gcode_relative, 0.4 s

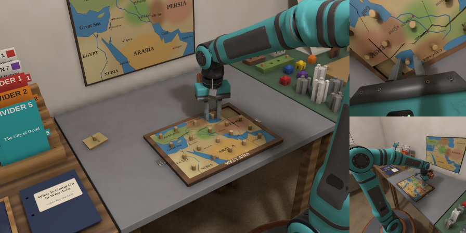R 472 217 26, 0 0 -100, -4 100 0, 28. Camera -534 419 702, 83 -6 -55, -11 -99 -6

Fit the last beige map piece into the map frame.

G91 G1 X-3.4 Y35.0 Z23.8
